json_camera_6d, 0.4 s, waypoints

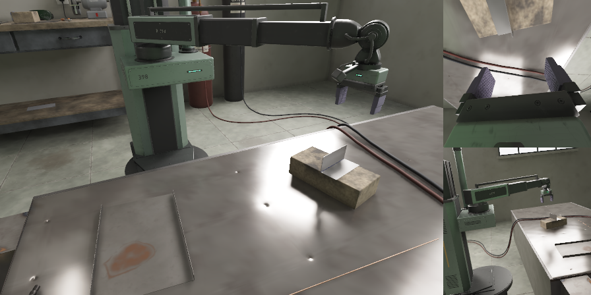R 390 -125 758, 2 88 48, -60 -37 71, 94. Camera 960, -3 -88 -48
{"arm": {"position": [0.390, -0.125, 0.758], "rotation": [-0.801, 0.303, -0.517, -0.598, -0.374, 0.709], "gripper": 0.094}}

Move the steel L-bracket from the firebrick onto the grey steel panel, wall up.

{"arm": {"position": [0.393, -0.039, 0.806], "rotation": [-0.801, 0.303, -0.517, -0.599, -0.374, 0.708], "gripper": 0.094}}
